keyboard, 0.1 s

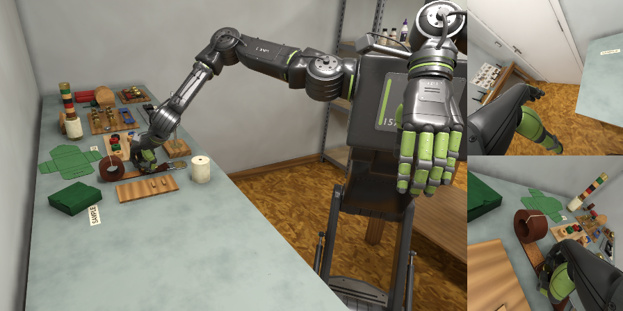R -283 536 937, 0 100 0, -84 0 54, 5, tips 18 32 106, 19 60 108, 7 45 63, -10 42 56, -22 42 51. L 269 251 459, 0 100 0, 32 0 95, 96, tips 15 12 123, 21 -106 124, 4 -106 125, -13 -107 122, -28 -104 102. Base. Camera 1400, 0 45 89, 100 -1 0

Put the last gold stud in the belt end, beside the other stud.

R> e11 x5
